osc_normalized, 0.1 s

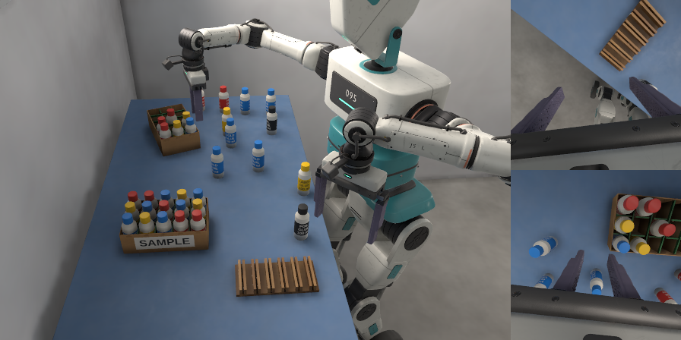R 465 -404 171, 0 -1 -100, -12 -99 1, 46. L 361 300 214, 0 0 -100, 42 -91 0, 128. Base. Camera 872 880 919, -35 -72 -60, -90 44 0

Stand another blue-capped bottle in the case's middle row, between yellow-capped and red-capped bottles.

[-0.011, 0.144, -0.009, 0.000, 0.000, 0.000, 0.28, 0.000, 0.000, 0.000, 0.000, 0.000, 0.000, -1.00, 0.000, 0.000, 0.000]
